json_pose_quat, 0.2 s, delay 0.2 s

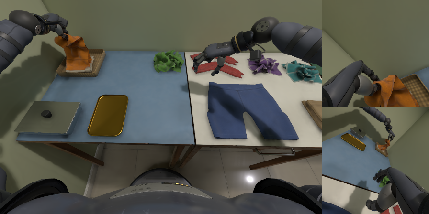R 559 -191 122, 4 13 -99, 26 96 14, 60, tips 15 9 124, 24 84 125, 7 84 126, -10 40 66, -21 39 59. L 756 457 171, 42 8 -91, -89 -17 -42, 0, tips 13 -35 125, 21 -48 125, 8 -50 126, -10 -43 56, -22 -42 51. Base. Head 0 57. Camera 120 0 515, 54 0 -84, 0 -100 0
{"right": {"position": [0.559, -0.191, 0.122], "rotation": [0.009, 0.131, 0.989, 0.069], "gripper": 0.060, "thumb": [0.015, 0.009, 0.124], "index": [0.024, 0.084, 0.125], "middle": [0.007, 0.084, 0.126], "ring": [-0.010, 0.040, 0.066], "little": [-0.021, 0.039, 0.059]}, "left": {"position": [0.756, 0.457, 0.171], "rotation": [0.167, -0.752, 0.623, -0.138], "gripper": 0.000, "thumb": [0.013, -0.035, 0.125], "index": [0.021, -0.048, 0.125], "middle": [0.008, -0.050, 0.126], "ring": [-0.010, -0.043, 0.056], "little": [-0.022, -0.042, 0.051]}, "base": [0.000, 0.000, 0.000], "head": [-0.001, 1.000]}

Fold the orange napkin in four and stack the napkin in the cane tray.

{"right": {"position": [0.559, -0.191, 0.123], "ring": [-0.010, 0.041, 0.066], "little": [-0.021, 0.040, 0.058]}, "left": {"position": [0.762, 0.457, 0.163], "rotation": [0.173, -0.749, 0.623, -0.145], "thumb": [0.017, -0.063, 0.115], "index": [0.019, -0.036, 0.120], "middle": [0.005, -0.038, 0.119], "little": [-0.021, -0.042, 0.051]}}
